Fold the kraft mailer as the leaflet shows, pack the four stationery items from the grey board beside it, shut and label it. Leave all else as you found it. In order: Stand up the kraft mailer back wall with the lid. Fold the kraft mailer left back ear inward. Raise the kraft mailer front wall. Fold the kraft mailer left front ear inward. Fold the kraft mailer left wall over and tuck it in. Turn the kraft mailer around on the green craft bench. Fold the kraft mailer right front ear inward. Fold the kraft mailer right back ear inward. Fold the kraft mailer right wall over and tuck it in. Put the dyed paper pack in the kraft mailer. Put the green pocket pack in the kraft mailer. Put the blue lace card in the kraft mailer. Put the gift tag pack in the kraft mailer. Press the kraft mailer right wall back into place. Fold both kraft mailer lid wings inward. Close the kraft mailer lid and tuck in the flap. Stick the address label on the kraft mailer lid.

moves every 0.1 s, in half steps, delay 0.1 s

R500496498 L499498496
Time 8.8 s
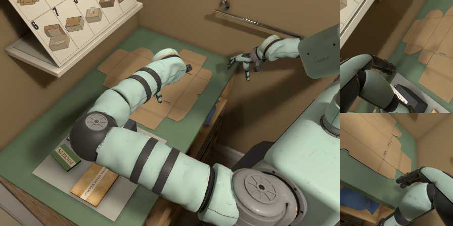C551 R573695467500600500430500571080t513490603i518589604m503589605e663641440 L484662407500600500570500429081t513510603i518411604m503410605e465607324

R496490503502500502500
R484470523507504507500 L502496498
R464432558515510513500e475486519 L502496498
R446386590523514524500e461468530
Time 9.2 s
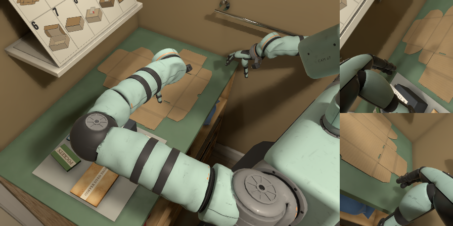C551 R570690472497600504431495572080t513490603i518589604m503589605e662641441 L484662407500600500570500429081t513510603i518411604m503410605e465607324

R434336610531518533500e455462533
R435292616535522542500e453456531
R445260606536522548500e451444530
R464250586534520550500e457440522
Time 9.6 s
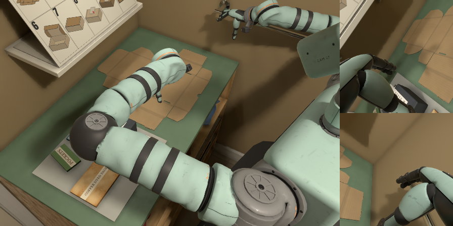C551 R556652497473593527448463577080t513490603i518589604m503590605e653632447 L484662407500600500570500429081t513510603i518411604m503410605e465607324

R483260562530518549500e464444515
R500292541524514542500e473448509
R508348521518510531500e481466506
R506412509512506520500e487486505
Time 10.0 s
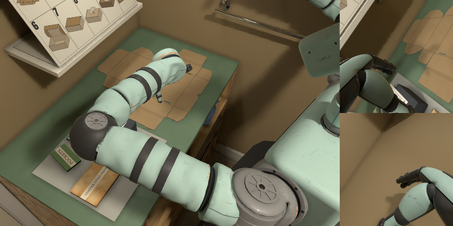C551 R553605511451573547473436572080t513490603i518589604m503590605e646619451 L484662407500600500570500429081t513510603i518411604m503410605e465606324

R502462502
hold
hold
hold
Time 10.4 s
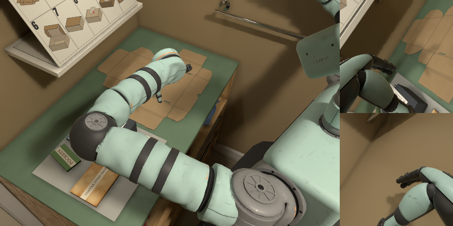C551 R553598512448568551479432570080t513490603i518589604m503590605e645616451 L484662407500600500570500429081t513510603i518411604m503410605e465607324

hold
hold
R499496494
R499494494
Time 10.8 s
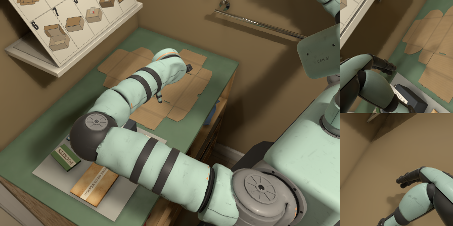C551 R553598512448568551479432570080t513490603i518589604m503590605e645616451 L484662407500600500570500429081t513510603i518411604m503410605e465607324

R501492494
hold
hold
hold
R498500498
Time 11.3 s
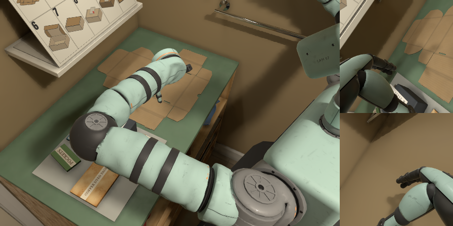C551 R553597511448568551479432570080t513490603i518589604m503590605e645616451 L484662407500600500570500429081t513510603i518411604m503410605e465607324

R494508503498502498500e481516508
R488524512495504495500e468530512
R480546524490504492500e452546515
R471570532486506489500e438566514
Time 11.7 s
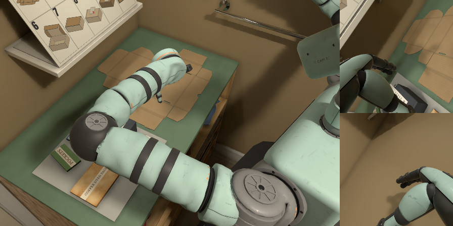C551 R552600513449570550478433571080t513490603i518589604m503590605e642619452 L484662407500600500570500429081t513510603i518411604m503410605e465607324

R466600533479508484500e419578511
R460632526471506477500e409592501
R452656513466504474500e396598487
R438666496465502474500e385592475
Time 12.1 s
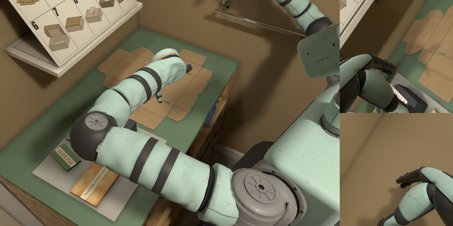C551 R545623520460583539474449582080t513490603i518589604m503590605e626636455 L484662407500600500570500429081t513510603i518411604m503410605e465607324

R421670472465500474500e378582460
R410666446466496472500e378570448
R410656422470492469500e385554441
R415640406472488469500e396542436
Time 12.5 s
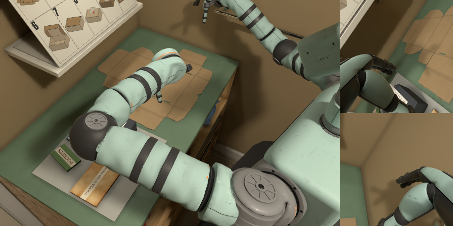C551 R529660515478597514466479592080t513490603i518589604m503590605e601654447 L484662407500600500570500429081t513510603i518411604m503410605e465607324

R424614402476486472500e411526440
R438584412485486474500e429514448
R457550433492490481500e448502463
R476524460496494491500e470498479
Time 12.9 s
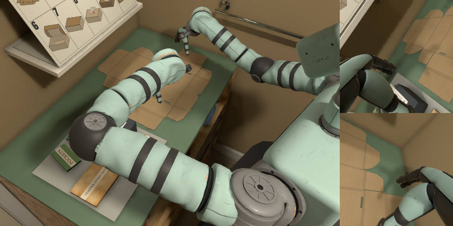C551 R515685497497600496457502590080t513490603i518589604m503590605e582661434 L484662407500600500570500429081t513510603i518411604m503410605e465607324

R493506483497498496500
R501498496
hold
hold
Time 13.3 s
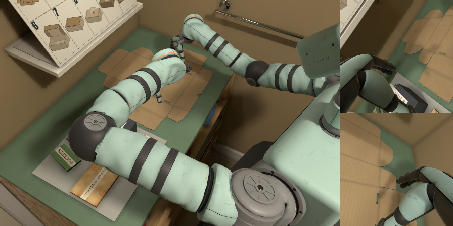C551 R510691490504600493454508588080t513490603i518589604m503590605e579662431 L484662407500600500570500429081t513510603i518411604m503410605e465607324

hold
hold
R502496500
R504496501
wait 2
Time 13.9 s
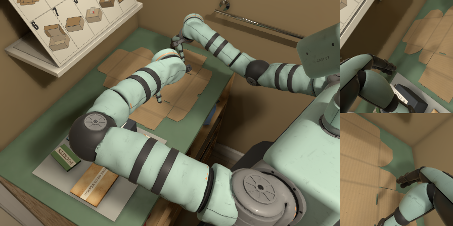C551 R510691490504600493454508588080t513490603i518589604m503590605e579661431 L484662407500600500570500429081t513510603i518411604m503410605e465607324

R502496498
hold
B500496502
B501483507
B503469513
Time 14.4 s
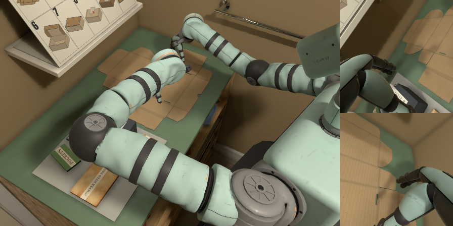C551 R510690490504600493453508588080t513490603i518589604m503590605e579661431 L484662406500600500571500429081t513510603i518411604m503410605e466607324

B503463516
B502466515
B502477509
hold
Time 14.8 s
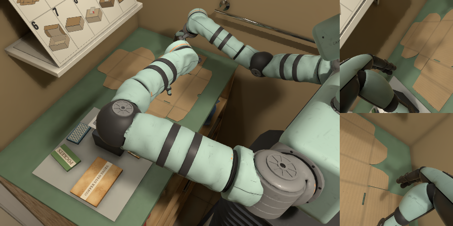C551 R514691500504600492449509586080t513490603i518589604m503590605e584661442 L492662416499600499574500432081t513510603i518411604m503410605e476607331

B500499501
B500499501
B500498501
B500497501
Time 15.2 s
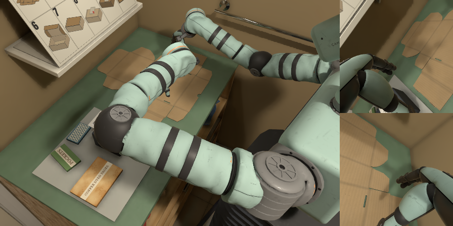C551 R512690498505600494449508586080t513490603i518589604m503590605e584661444 L490662413501600500574500433081t513510603i518411604m503410605e477607331

B500495502
B500494502
B501494502
B501494503
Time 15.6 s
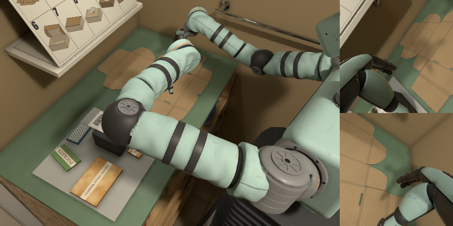C551 R514691501504600493449508585080t513490603i518589604m503590605e585661445 L493662416500600500574500433081t513510603i518411604m503410605e478607332

B500493504
B500492504
B501491503
B501491503
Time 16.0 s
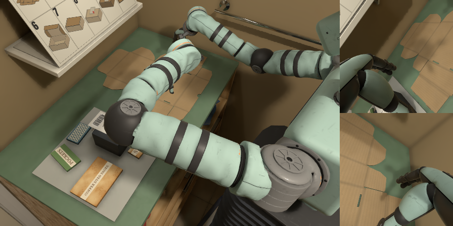C551 R514690502505600493448508585080t513490603i518589604m503590605e586661448 L494662417500600500575500434081t513510603i518411604m503410605e480607333

B501490504
B501490505
B500490505
B500489504
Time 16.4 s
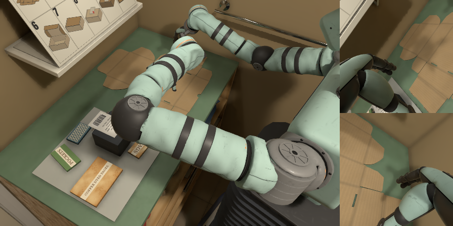C551 R514691505505600493447508584080t513490603i518589604m503590605e587661451 L495662419500600500576500435081t513510603i518411604m503410605e483607335

B501489504
B501490505
B501490505
B501489504
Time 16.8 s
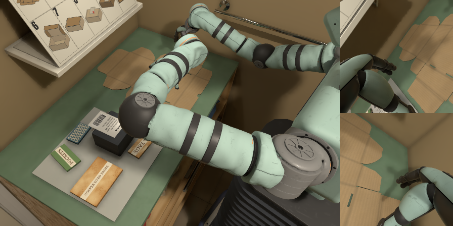C551 R515690507505600493446508583080t513490603i518589604m503590605e589661454 L497662421500600500577500436081t513510603i518411604m503410605e486607337

B501489504
B500490504
B500491504
B501491504
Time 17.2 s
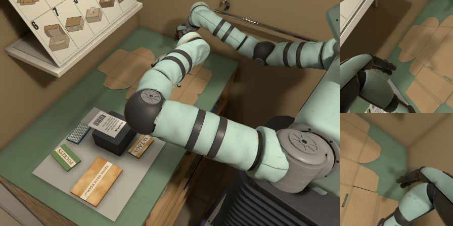C551 R516691510505600493444508583080t513490603i518589604m503590605e590661458 L499662424500600500578500437081t513510603i518411604m503410605e489607339

B501491504
B500492504
B500493503
B501493503
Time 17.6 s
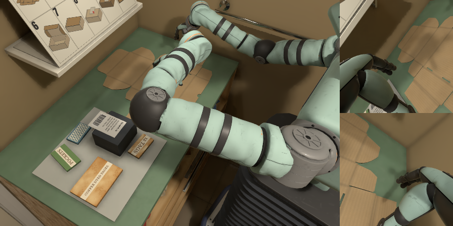C551 R516691511505600493443508582080t513490603i518589604m503590605e591661461 L500662425500600500578500438081t513510603i518411604m503410605e491607341

B501494502
B500495502
B500495502
B500496502
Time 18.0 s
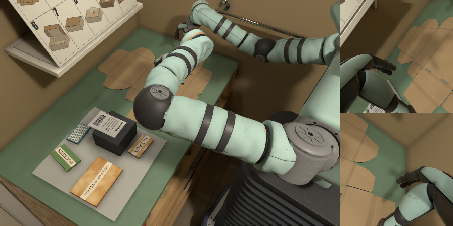C551 R517691513505600493443508582080t513490603i518589604m503590605e592661463 L501662427500600500579500438081t513510603i518411604m503410605e493607342

B500498501
B500499500
hold
hold
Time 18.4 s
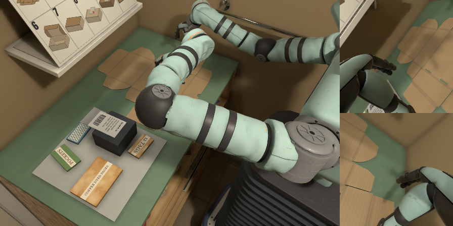C551 R517690514505600493443508581080t513490603i518589604m503590605e593661464 L502662427500600500579500439081t513510603i518411604m503410605e494607343

hold
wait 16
L503496504500502502500
L506490519503508504500e501518514
L508480541505518505500e501540524
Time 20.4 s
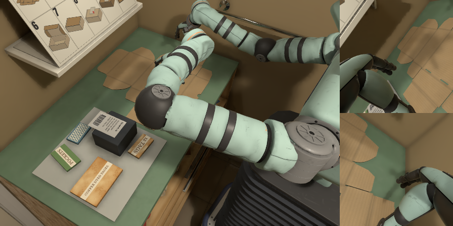C551 R517690514505600493443508581080t513490603i518589604m503590605e593661464 L502662427500600500579500438081t513510603i518411604m503410605e494607343

L508472562510526508500e502558532
L504468575512530512500e505578538
L492466575515528513500e512598542
L470472565512522512500e522612539
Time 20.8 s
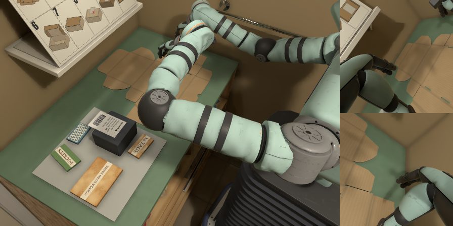C551 R517690514505600493443508581080t513490603i518589604m503590605e593661464 L503658438495600505568507427081t513510603i518411604m503410605e495618350

L445490543510516508500e533622534
L422520517505508503500e541626525
L408558487496500499500e550624519
L407594463487496494500e557614511
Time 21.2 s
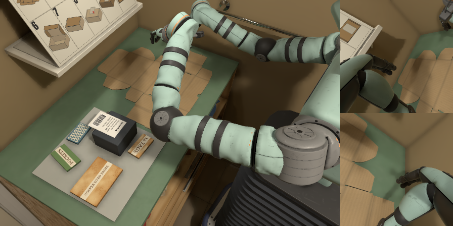C551 R517690514505600493443508581080t513490603i518589604m503590605e593661464 L492655451491599512555515418081t513510603i518411604m503410605e501643357

L422618446482494489500e558600505
L446624439481496487500e553580502
L467610443483498487500e545560500
L485578456486498490500e531536500
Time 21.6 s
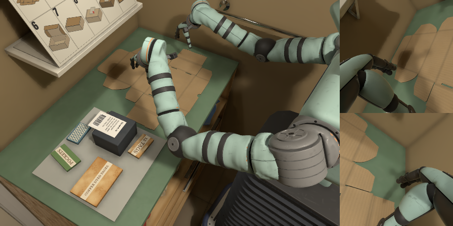C551 R517691514505600493443508581080t513490603i518589604m503590605e593661464 L475679441500600500558500419081t513510603i518411604m503410605e513664359

L495542474e516518501
hold
L502498498498500500500
hold
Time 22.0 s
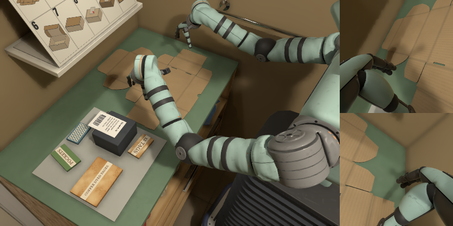C551 R517690514505600493443508581080t513490603i518589604m503590605e593661464 L473691435505600494558493419081t513510603i518411604m503410605e517670358

hold
hold
hold
L503494495
hold
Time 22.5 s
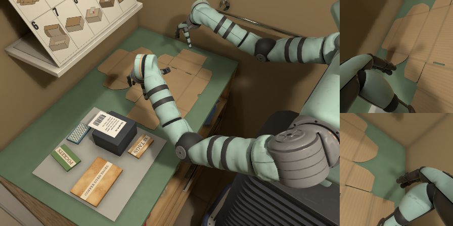C551 R517690514505600493443508581080t513490603i518589604m503590605e593661464 L473690435505600493558492419081t513510603i518411604m503410605e517669358

hold
hold
R499540496 L498540490
R497582493500498500500 L495582485502500500500
R497592493 L493592483
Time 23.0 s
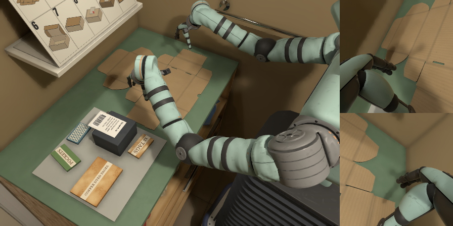C551 R517694513505600493443508581080t513490603i518589604m503590605e593662463 L473694434505600493558492419081t513510603i518411604m503410605e518671357

R499584494500498502500 L493584485
R501564496 L498566490
R504544497 L503546495
R504522497 L504522497
